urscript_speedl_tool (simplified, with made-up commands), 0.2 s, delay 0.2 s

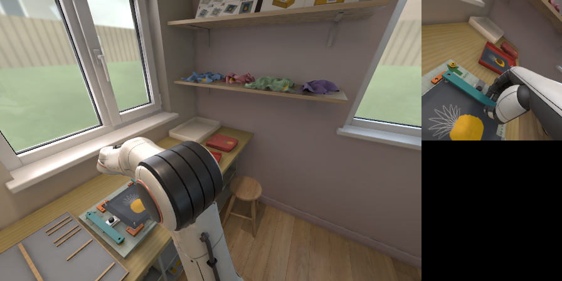R -274 579 565, 0 100 -1, 50 1 87, 19, tips 21 46 176, 33 87 178, 8 86 178, -15 61 79, -31 60 72. Base. Camera 1452, 0 49 87, 100 0 0

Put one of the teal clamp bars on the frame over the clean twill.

speedl(in_tool([0.003, 0.002, 0.019, 0.01, 0.02, -0.05]), a=5)
rq_move(247)
set_thumb([0.000, 0.000, 0.000])
set_index([0.000, 0.000, 0.000])
set_middle([0.000, 0.000, 0.000])
set_ring([0.000, 0.000, 0.000])
set_little([0.000, 0.000, 0.000])
set_base([0.000, 0.000, 0.00])
